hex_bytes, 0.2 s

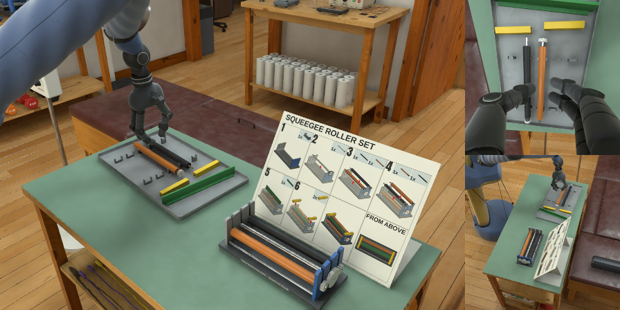R -257 619 1169, 8 100 6, -74 10 -67, 24, tips 0 -24 176, 15 23 178, -15 22 178. Base. Camera 1548, -1 51 86, 100 1 0

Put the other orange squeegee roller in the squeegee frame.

6DC7EA9088068007CED83800800800800800800800800800800800800
